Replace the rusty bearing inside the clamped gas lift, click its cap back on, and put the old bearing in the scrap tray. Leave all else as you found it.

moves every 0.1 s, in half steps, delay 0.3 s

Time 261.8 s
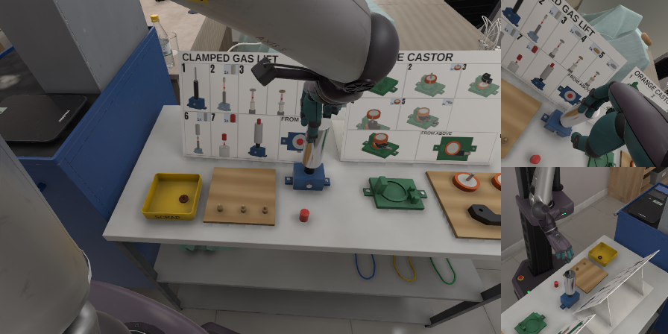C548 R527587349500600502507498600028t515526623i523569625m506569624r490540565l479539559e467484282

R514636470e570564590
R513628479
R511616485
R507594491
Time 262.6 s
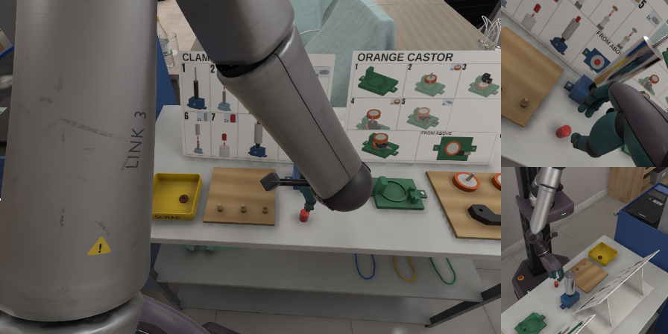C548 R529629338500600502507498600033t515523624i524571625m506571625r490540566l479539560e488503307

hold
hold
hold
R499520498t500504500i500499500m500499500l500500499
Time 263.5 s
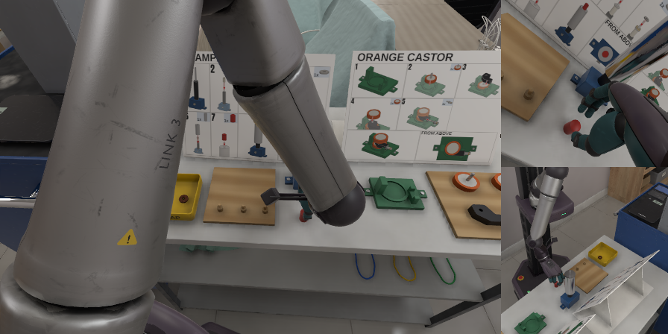C548 R529637337500600502507498600026t515528624i524570625m506569625r490540565l479539559e492509311

hold
hold
hold
Rt500505500i500496500m500495500
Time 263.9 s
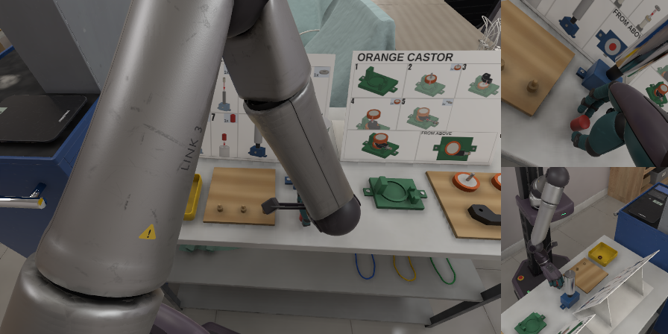C548 R529643337500600502507498600031t515524624i524570625m506570625r490540566l478539560e494513314

hold
Ri500496500m500495500
Rt500504500i500495500m500495500
Rt500504500m500495500
Ri500495500m500495500
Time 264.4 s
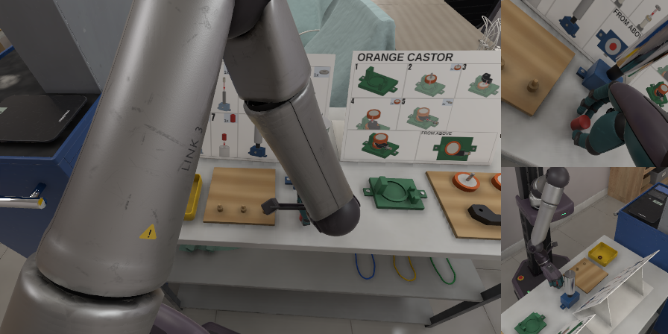C548 R529643337500600502507498600023t515528624i524567625m506566625r490540566l479539560e494513314

Rt500499500i500495500m500500499
Ri500495500
Rt500507498i500498499m500496498
Rt501517495i499496498m500492498r500500497l500500498
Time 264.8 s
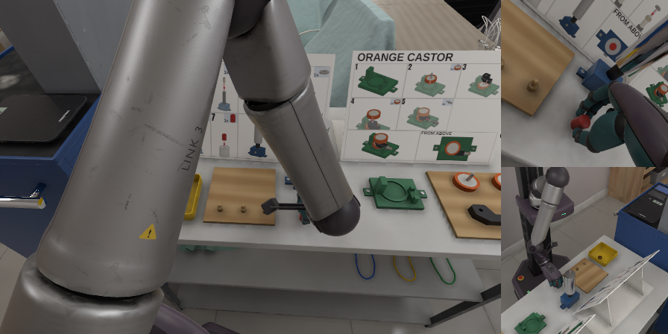C548 R529643337500600502507498600017t515530625i524561626m506562626r490540566l479539560e494513314

Rl501500497
Rt502517495i498494498m499491497r500500497
R499488498t501517495i498493498m499490496r500500497l501501497
R499468498r500500497
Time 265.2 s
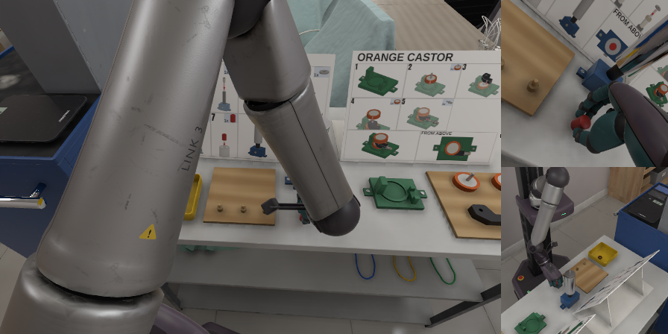C548 R529643337500600502507498600014t515532624i524560625m507561625r490540564l479539558e494513314

R499438498r500500497l500500498
R499408498r500500497l500500498
R500384500
R502372506r500501497l500501498
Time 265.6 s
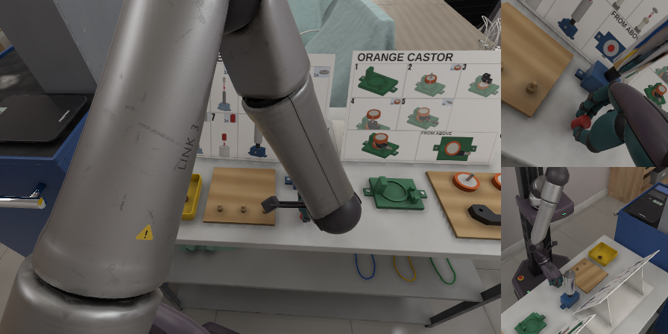C548 R530638337500600502507498600013t516532624i523560625m506561625r490540561l479540555e492509311

R503368512e434424421
R503368518e433434424
R505368528r500501499l500501498e436446431
R509370537e444458439
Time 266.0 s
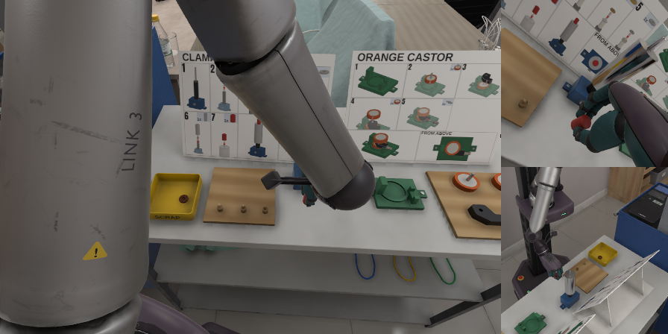C548 R530622338500600503507497600013t516532624i523560625m506561625r490541558l478541553e485499302

R511374547e454470452
R513380557m500490495r499502499e463480468
R514392570e473492487
R517406582e483502511
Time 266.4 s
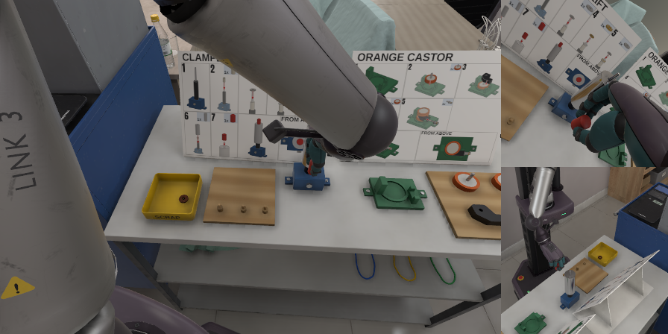C548 R531598344500600502507498600013t516532624i523560625m506561625r490542556l478542551e473488289

R519430587e493514531
R516458584e501520543
R513486566
R509508542
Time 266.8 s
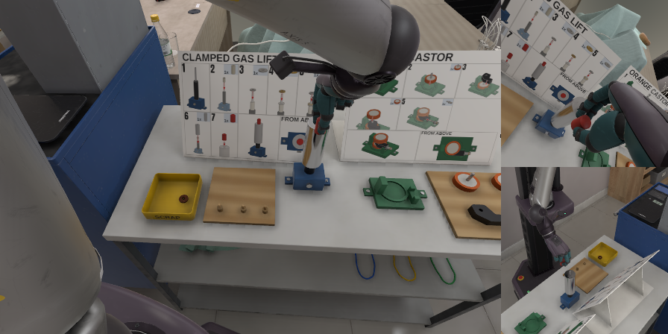C548 R533583355500600502507498600013t516532624i523560625m506561625r490543556l478542551e470487287

R506516519
hold
hold
Rt500517495i500493498
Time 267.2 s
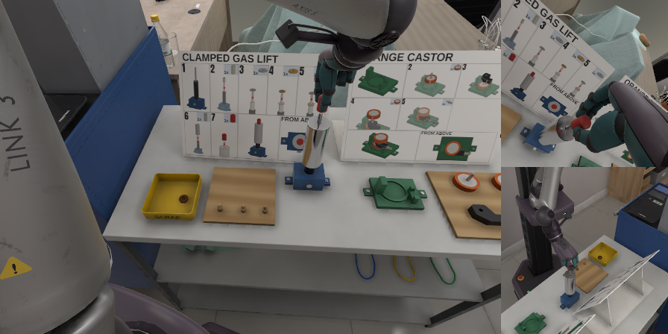C548 R535580366500600502507498600013t516532624i523560625m506561625r490543556l478542551e470490294

hold
hold
R499502498
R498506501
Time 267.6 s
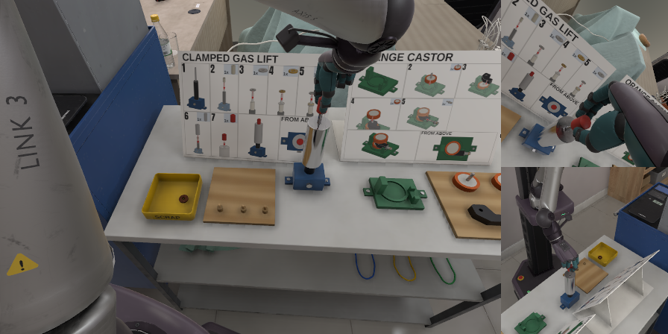C548 R536582366500600502507498600013t515532624i524560625m506561625r490543556l478542551e471491295

R498508501
R500510500
R501508497t500518494m499489496
R500508496
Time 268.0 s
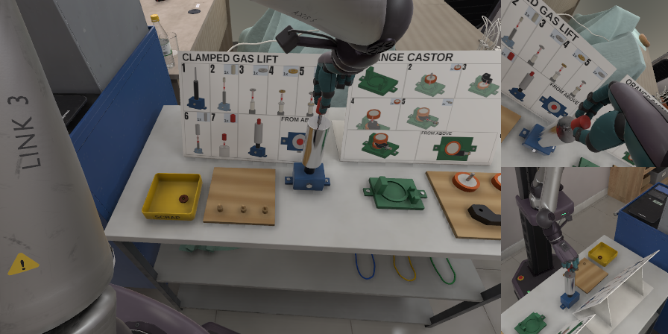C548 R536582367500600502507498600013t515532624i524559625m506561625r490543556l478542551e471491295

Rt501520493i498493497m500488495
Rt501522492i498492497m500487494
R499506498t501524491i498491496m500486493
hold
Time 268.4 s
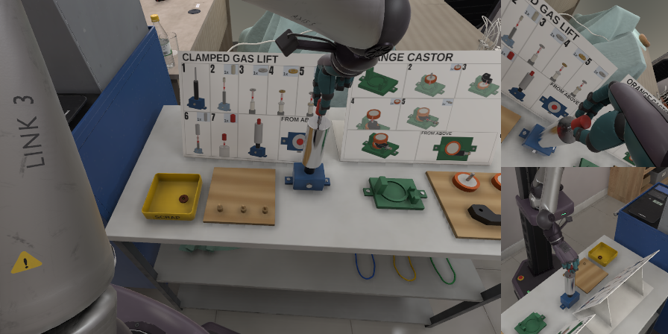C548 R536583367500600503507497600013t515532624i524559625m506561625r490543556l478542551e472491296

hold
R500498496
R500490496
hold
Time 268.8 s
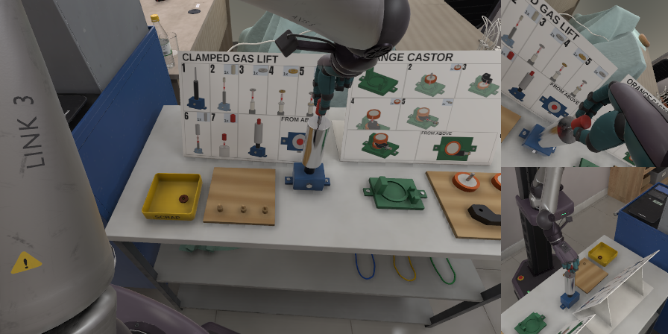C548 R536583367500600502507498600012t515532624i524559624m507560625r490543556l478542551e472491296

R499490498
hold
R499496498
hold
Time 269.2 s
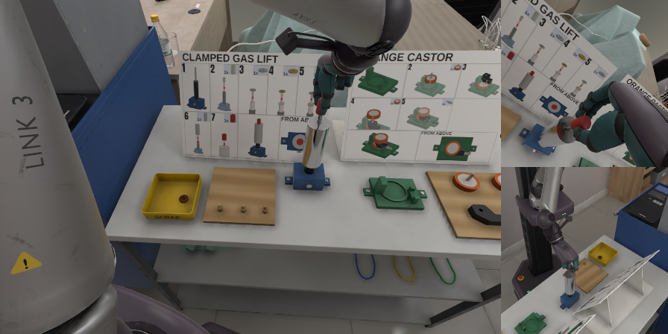C548 R536583367500600502507498600013t515532624i524559624m507560625r490543556l478542551e471491295

hold
R501500497t502524491i498492498
R503502497
R503506497
R501508497
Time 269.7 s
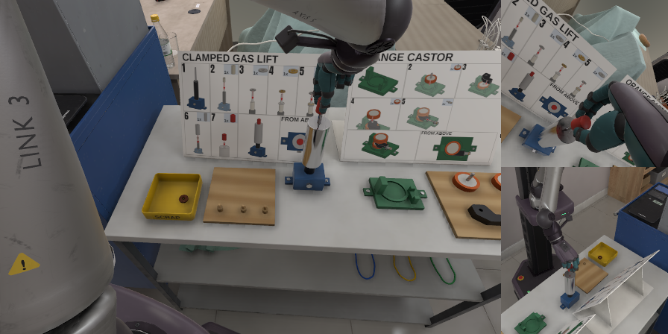C548 R535582367500600502507498600013t515532624i524559625m507560625r490543556l478542551e471491295

R500508496
R498508496
hold
hold
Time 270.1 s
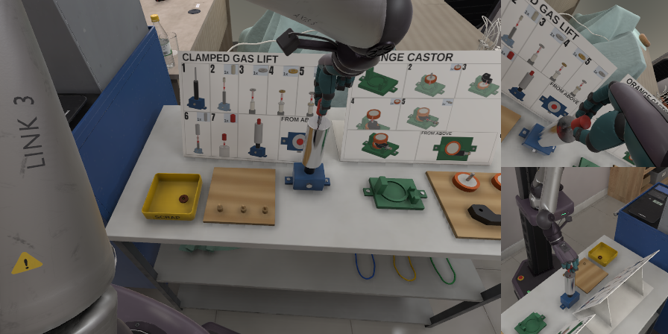C548 R536583367500600502507498600013t515532624i523559625m507560625r490543556l478542551e472491296

hold
R501500497
hold
hold
Ri499492497m499485493
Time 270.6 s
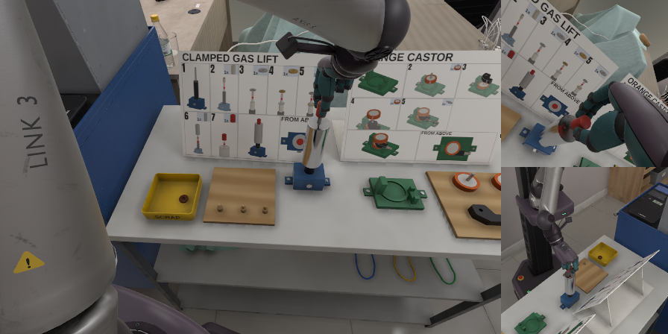C548 R536584366500600502507498600013t515532624i523559625m507560625r490543556l478542551e472491296

R499500498
R499510498
R499520498
R501524497t501517494i499496498m498488494
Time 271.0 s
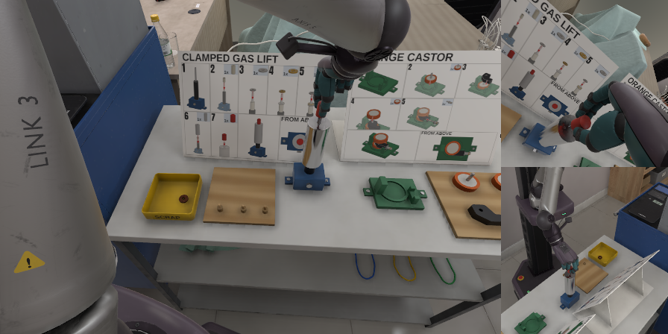C548 R536584366500600502507498600013t515532624i523559625m507560625r490543556l478542551e472491296

R501524497
R501522497i499496499
R499520498
R499518498
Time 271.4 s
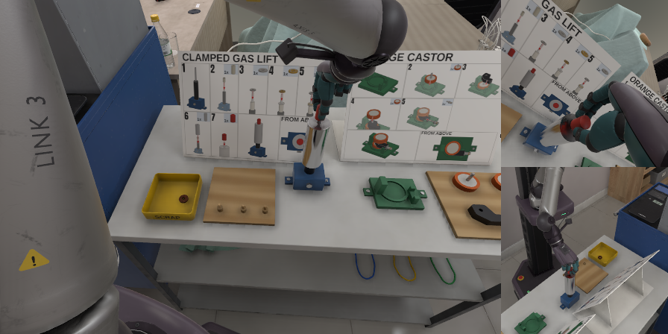C548 R536587366500600502507498600013t515532624i524559625m507560625r490543556l478542551e473492297

R499520498t501519494i499494498
Rt501522492i499493497m499487494
Rt501524491i498492497
R501508497m500487494
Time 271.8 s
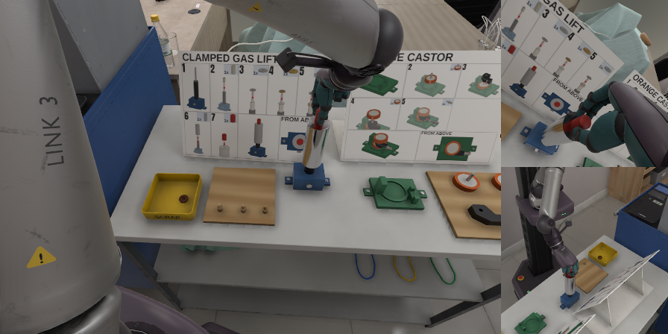C548 R536590366500600503507497600013t516532624i524560625m506560624r490543556l478542551e474493298

R501498497e494502502
R501492497500500500500e492500501
R499488498
hold
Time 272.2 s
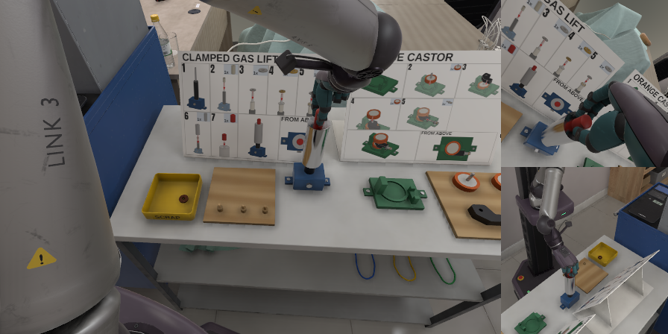C548 R536590366500600503507497600012t516532624i524559625m505559624r490543556l478542551e474493298

hold
hold
R501494497
R501496497t500518494i499494498m499489495
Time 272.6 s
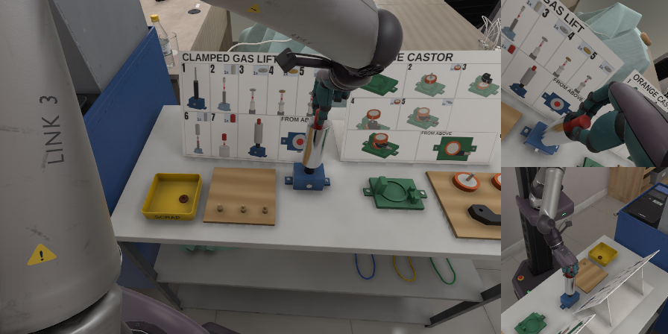C548 R536590366500600502507498600013t517532624i524560625m507560624r490543556l478542551e473493298

Rt500506498i500498499m500496498
Rt500499500i500501500m500501500
Rt500497500i500503500m500503500
R499498498t500495500i500505500m500505500
Rt499492500i500509500m500509500r500498504l500499504
Rt499494500i500507500r500499503l500499503
Rt499497500m500504500r500498507l501498506
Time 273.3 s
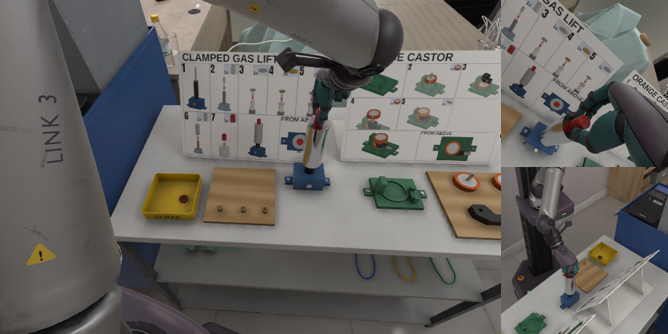C548 R536589366500600503507497600018t517529624i524562625m507563625r490543556l478542551e473492298

R499496498t499496500i500505500m500505500r500499504l500499502
R499480498r500500504l501498503
R498460496r500500502l501499503
R497440493r500500502
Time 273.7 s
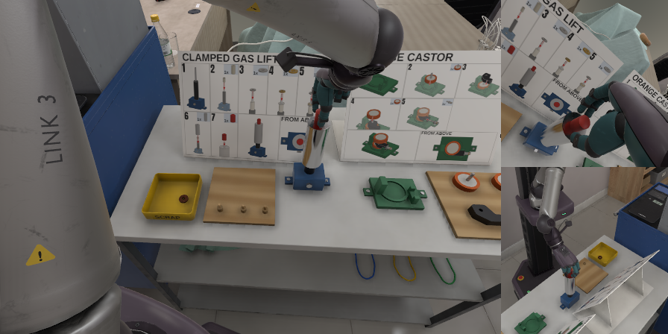C548 R536589366500600503507497600032t516523624i524570625m507570625r490541561l478540555e473492298

R491428484r500500502
R480420463l500501501
R465418439r500499501
R453424420
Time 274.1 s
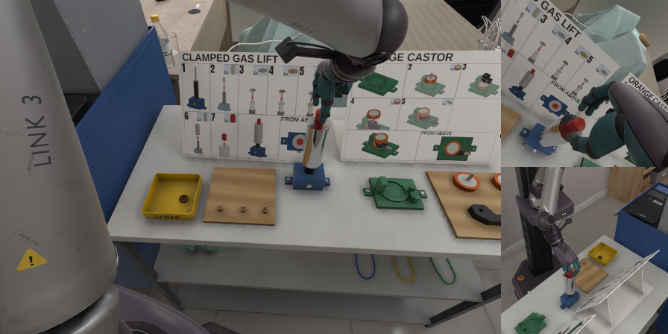C548 R536584366500600503507497600039t515520624i524574625m507574625r490541564l479538558e472491296

R448432411
R449444415
R455454424
R466468440
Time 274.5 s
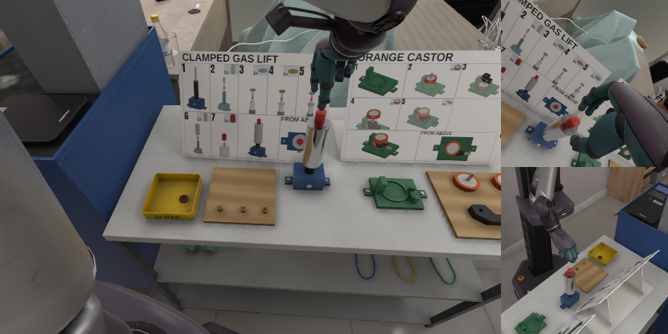C548 R531571358501600503507497600040t515520624i524574625m507574625r490540566l479539559e466484283

R476480458
R485490476
hold
R498498494
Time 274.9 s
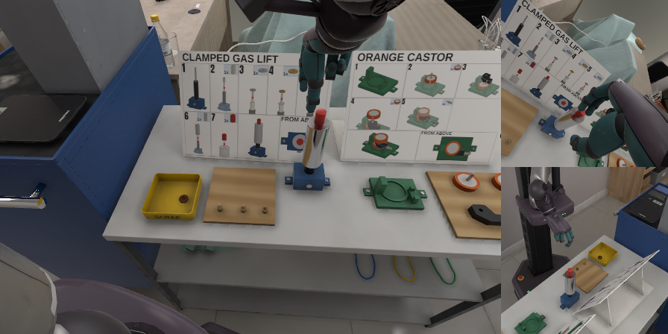C548 R523563345501600503507497600040t515520624i524574625m507574625r490540566l479539559e462479261

hold
hold
hold
hold
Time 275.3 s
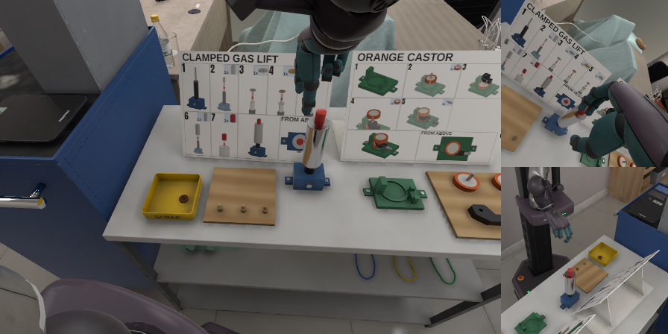C548 R521562343500600503507497600040t515520624i524574625m507574625r490540566l479539559e462479258

hold
hold
hold
hold
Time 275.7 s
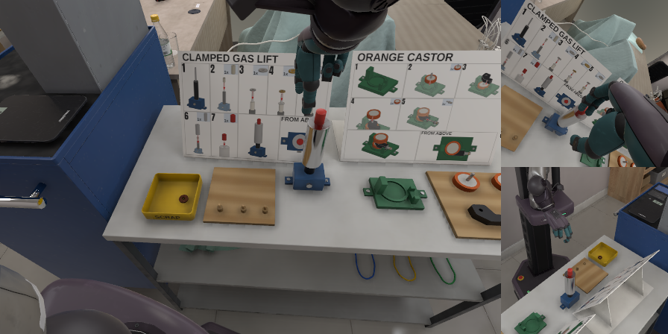C548 R521562343500600503507497600040t515520624i524574625m507574625r490540566l479539559e462479258

hold
hold
hold
hold
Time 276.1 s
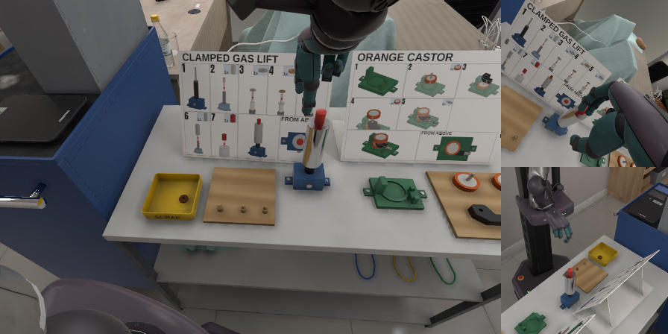C548 R521562343500600503507497600040t515520624i524574625m507574625r490540566l479539559e462479258

done
